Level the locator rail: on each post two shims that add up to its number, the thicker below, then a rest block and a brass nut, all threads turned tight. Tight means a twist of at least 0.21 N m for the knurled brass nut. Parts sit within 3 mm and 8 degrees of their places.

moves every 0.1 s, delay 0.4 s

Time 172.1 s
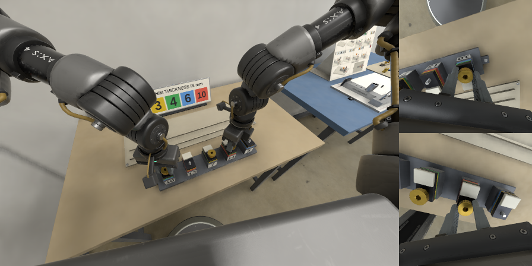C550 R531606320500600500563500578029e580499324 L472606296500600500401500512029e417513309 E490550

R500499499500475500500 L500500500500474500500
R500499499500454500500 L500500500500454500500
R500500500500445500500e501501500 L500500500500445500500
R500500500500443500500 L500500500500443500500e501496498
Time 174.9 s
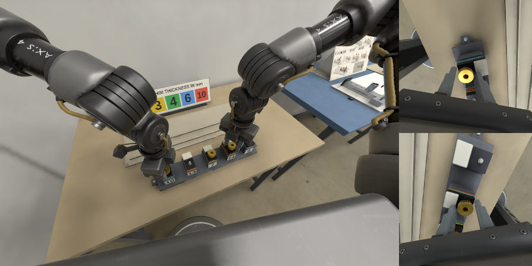C550 R531606320500600500590500457037e583503326 L472606296500600500488500599037e419508307 E490550

hold
hold
R500500499500500500463 L500500500500500500463
hold
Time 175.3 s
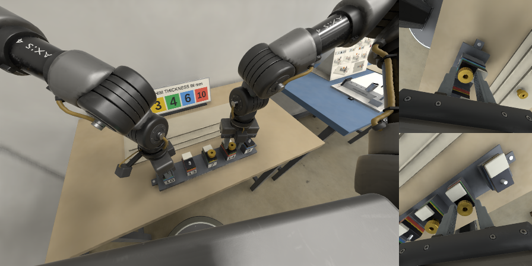C550 R531606320500600500600500504037e583503326 L472606296500600500443500582037e418508307 E490550

L500500500
hold
R501500500500506500500 L500500500500505500500
R501500500500526500500 L500500500500526500500
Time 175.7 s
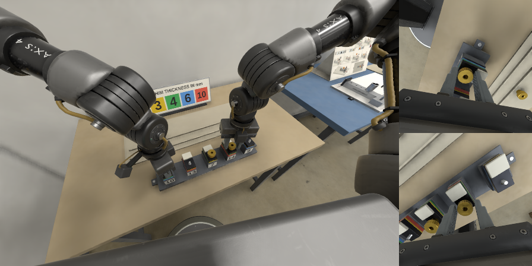C550 R531606320500600500600500504030e583503327 L472606296500600500443500582030e418508307 E490550

R501500500500546500500 L500500499500546501500e500499501
R501500500500556500500 L500500499500555501500
R501500500500557500500e498496498 L500500499500557500500
R501500500500558500500 L500500499500557500500
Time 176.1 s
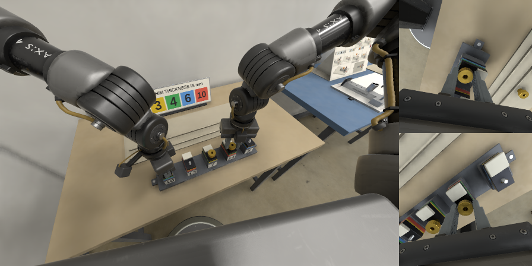C550 R531606320500600500599500489029e583503327 L472606296500600500456500590029e418508307 E490550

R501500500500558500500 L500500499500557500500e501500500
R501500500500557500500 L500500499500557500500
R501500500500557500500e499497499 L500500499500558500500
R501500500500557500500 L500500498500557500500
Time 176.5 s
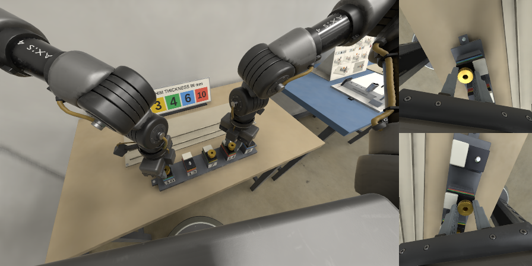C550 R531606320500600500560500420029e583502326 L472606296500600500535500594029e418509307 E490550

R501500500500558500500 L500500498501557500500
R501500500500557500500e498497498 L500500498500557500500e500500500
R501500499500557500500 L500500498500557500500
R501500499500557500500 L499500498500557500500
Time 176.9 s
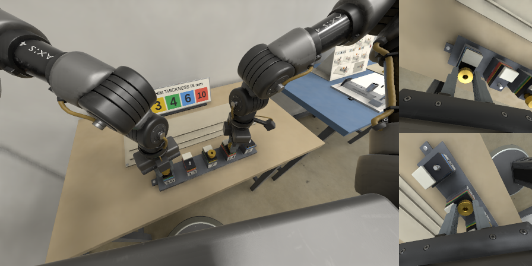C550 R531606320500600500481500402029e582502326 L472606296500600500593500536029e418510308 E490550

R501500499500557500500e499498499 L499500498500557501500
R501500499499557500500 L499500498500557501500
R501500499499557500500e498497498 L499500498500557501500
R501500499500557500500 L499500498500557501500
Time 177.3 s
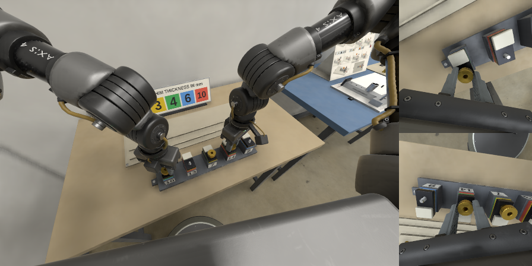C551 R531606320500600500414500449029e582501325 L472606296501600500589500455029e418510308 E490550

R501500499500557500500 L499500499500557501500e500499500
R501500499500557500500 L499500499500556501500
R500500499500557500500 L499500499500556501500
R500500500500557500500e497497499 L499500499500557500500
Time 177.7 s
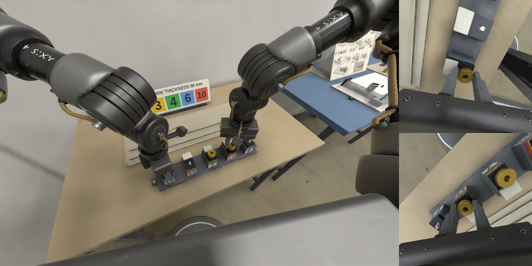C551 R531606320500600500404500529029e581500325 L472606296500600500527500404029e418512309 E490550

R501500500499554500500 L499500499500554500500
R500500500500486500500 L500500500500486500500
hold
L501500499
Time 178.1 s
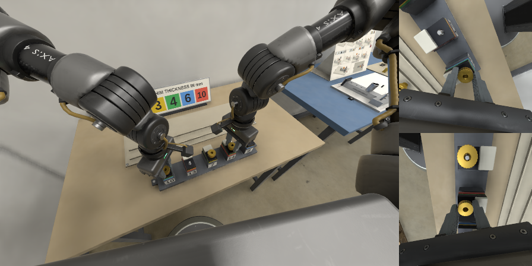C551 R531606320500600500456500590029e581500325 L472606296500600500448500415029e417512309 E490550

hold
hold
R500500499500522500500 L500500500500522500500
R500500499500544500500 L500500500500544500500e500499499
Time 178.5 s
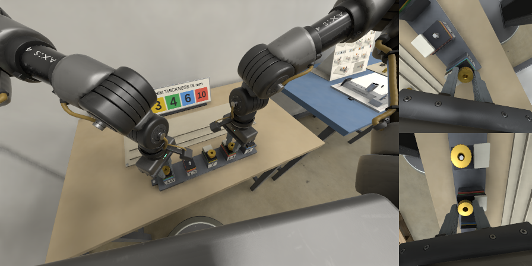C550 R531606320500600500447500585029e581500325 L472606296500600500457500410029e417513309 E490550

R500500499500549500500 L500500500501549500500
R500500500501542500500e498496498 L500500499500542500500
R500499500500525500500 L501499499500525500500
hold
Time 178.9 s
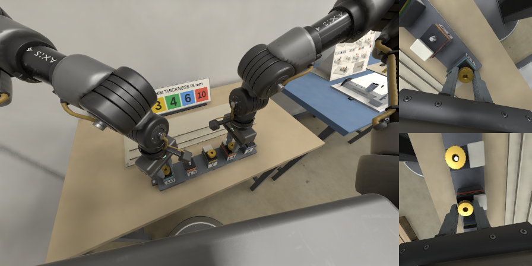C551 R531606320500600500474500596030e581500325 L472606296500600500433500426030e417513309 E490550

hold
L500500500
hold
hold
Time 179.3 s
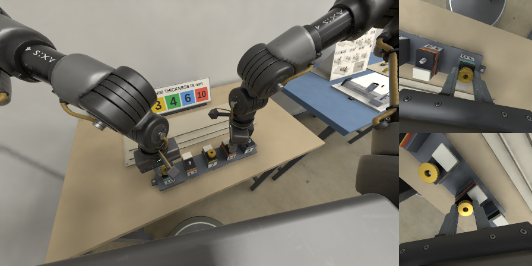C550 R531606320500600500512500599029e581499325 L472606296500600500410500457029e418513309 E490550

hold
hold
hold
R500499499500501500513 L500500500500501500513
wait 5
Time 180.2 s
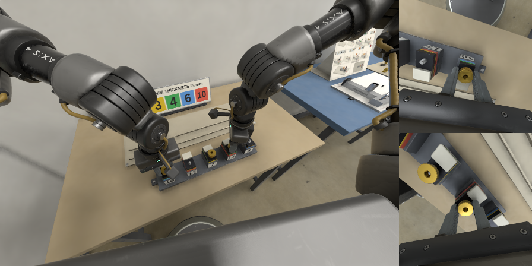C550 R531606320500600500513500599042e581499325 L472606296500600500410500457034e417513309 E490550

R500495500 L500493500500498500500
R500486501500499500500 L499483501500496500500
R502481506500491500500 L498479505500486500500
R505481515501479500500 L497483510500471500500
R507488522500470500500 L496491515500460500500
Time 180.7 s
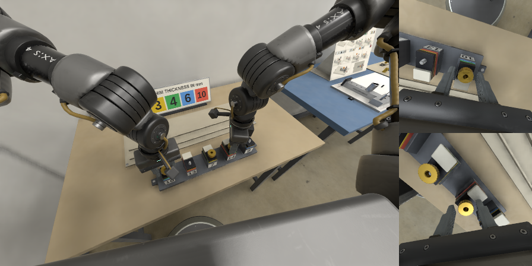C550 R531606320500600500513500599042e581499325 L472606296500600500410500457042e417513309 E490550

R508496526500466500500e510501498 L495497518500456500500e493498497
R508502527500465500500e507505501 L495501518500456500500
R508502526500465500500e510513506 L495502516500457500500
R509502525500465500500e510515507 L495501515500456500500
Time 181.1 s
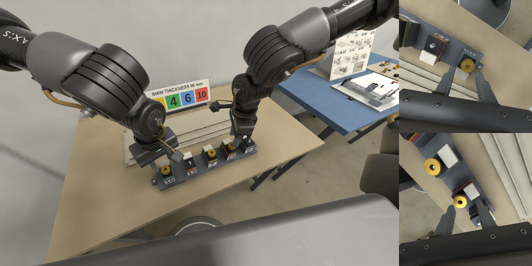C550 R533598326500600501487499599042e586496321 L471598300500600500432500427042e413508306 E490550

R509502525501464500500 L495501516501456500500
R508502526501465500500e505510505 L495502517501457500500e498495497
R508503526501465500500e505513506 L495503516500457500500e499493496
R508504526501465500500 L495503516500456500500e498499499
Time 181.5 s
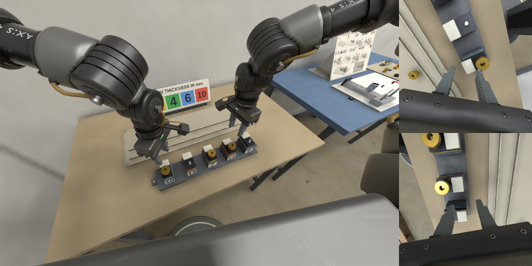C550 R536599337499600499439500580042e590500323 L469599307500600499491499400042e411509306 E490550

R509505526501464500500e502511506 L495503516500456500500
R508505526501464500500e502513507 L494503517501456500500
R508506525500465500500e500512506 L495505517501456500500
R508506525500465499500e499513507 L495505516500456500500
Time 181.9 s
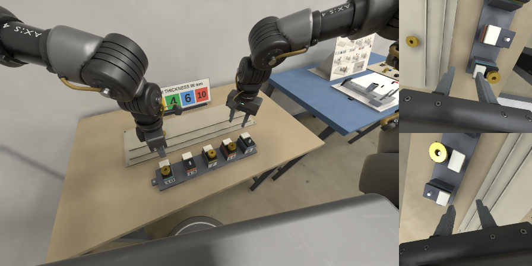C550 R540600348499600500408499539042e592505325 L467600314500600500552500415042e410508305 E490550

R509506525501465499500e497511507 L495505516500457500500e499504502
R508506526501464500500e496508506 L495505516500456500500e501499500
R508506526501465500500e496510506 L495506516500456500500e501502501
R508506526501465500500e494510506 L495506516501457500500
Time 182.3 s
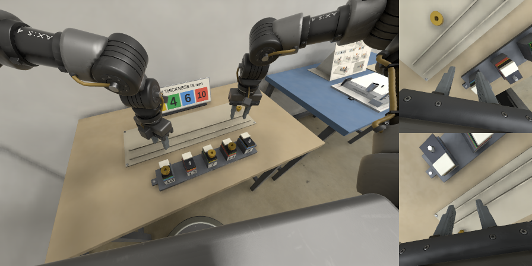C550 R543603359500600499401500488042e592510328 L464602321500600500593500464042e409512306 E490550

R508507526500464500500e494510506 L495506517501456500500
R508507526500464500500e491510507 L495506517500456500500
R508506526501465500500e489509507 L495506516500457500500e501507503
R508506525501465500500e489511507 L495507515500457500500e503502502
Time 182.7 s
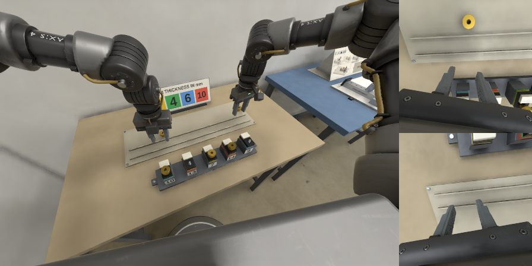C550 R547605370500600500419500441042e590514330 L462604328500600500596500527042e409513307 E490550

R508506525501465500500e488513508 L495505516500457500500e503503502
R508507525500465500500e486514508 L495505516500456500500
R509508526500465500500e483514508 L495507516500456500500
R507510523500468500500e483514508 L495508516501457500500e504505503
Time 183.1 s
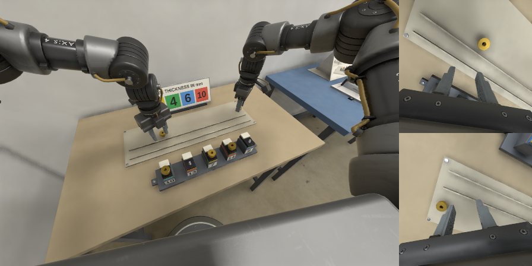C550 R551608381500600500460500408042e585518333 L460607335500600500560500580042e409516308 E490550

R506513519501474500500 L495509516501457500500e505504503
R505512513501482500500 L496509515500461500500
R503511507501490499500 L497510512500467500500
R500508503500496499500 L497511508500476500500
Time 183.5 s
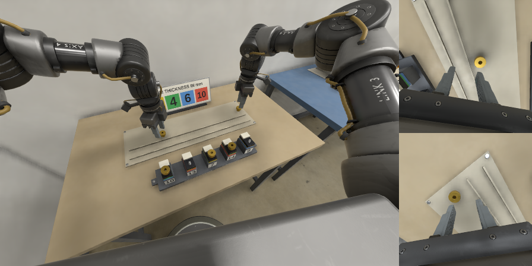C551 R554612392499600499509499400042e579525337 L458610342500600500499500600042e410520310 E490550

R499505500500499500500 L498512505500485500500
L499510503500492500500
R501499500
hold
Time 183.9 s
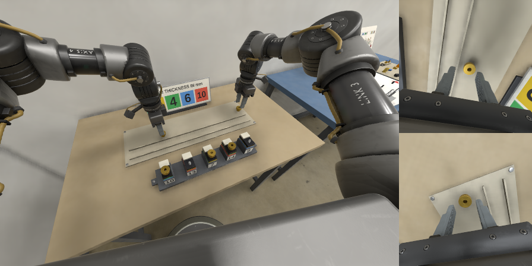C550 R555617396500600499527499404042e575528338 L457614348500600500453500588042e411524312 E490550

L500500499
hold
R500502499 L500502501
R501506499 L500505503501500500500
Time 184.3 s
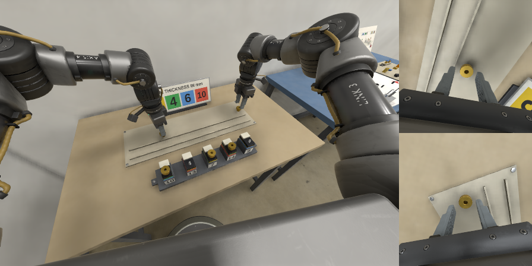C550 R555617396500600500527500404042e575529338 L456617348500600500446500584042e411527313 E490550

R502510499 L500509503
R501512500 L500512501
R500511500e503512502 L500511500
R500508500 L500508500
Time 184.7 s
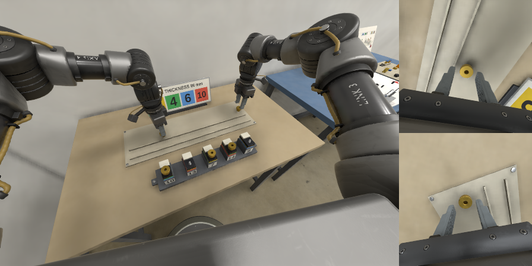C550 R555618395500600500527500404042e575529338 L456618349500600500447500585042e411528313 E490550

R501504500 L500505500
hold
hold
hold
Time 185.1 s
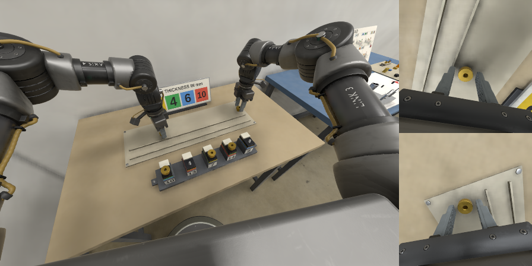C550 R556622395500600500527500404042e576533339 L456623349500600500446500584042e411531314 E490550

R499500500500500500460 L500499500500500500460
R500500500500500500460 L500500500500500500460
R500500499500500500460 L500500500500500500460
R500500499500500500460 L500500500500500500463
hold
R500500500
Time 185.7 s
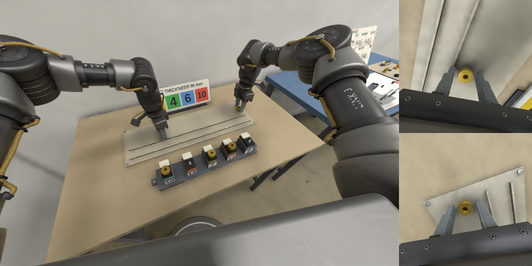C550 R555623395500600500527500404042e576534339 L456623349500600500446500584042e411531314 E490550

R500494500 L500494499
R500484500 L500485499
R500471494501497500500 L502474497
R499461485501494500500 L507464492e505468492
